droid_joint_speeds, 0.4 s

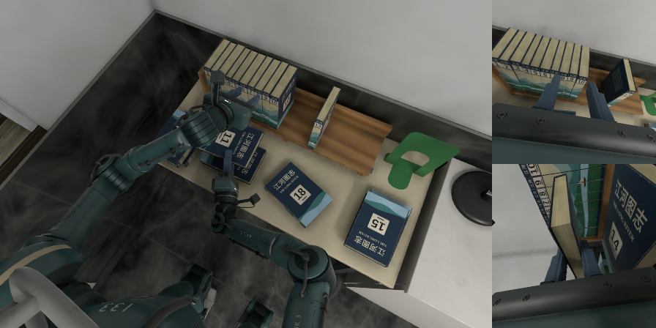R joints 65 -5 -122 73 -35 -70 30, 524 155 886, 89 45 2, 7 -9 -99, 22. L joints 53 23 -42 104 14 -84 -136, 625 137 1082, 85 -1 -52, -1 -100 0, 42. Torso joints 418. Base. Camera 261 -112 1695, 30 24 -92, 49 -87 -7

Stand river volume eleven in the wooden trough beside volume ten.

[0.26, 0.35, -0.12, 0.42, -0.47, 0.04, -0.68, 1.00, -0.17, 0.25, -0.02, 0.30, 0.04, 0.27, -0.16, 0.45, -0.002, 0.000, 0.000, 0.000]
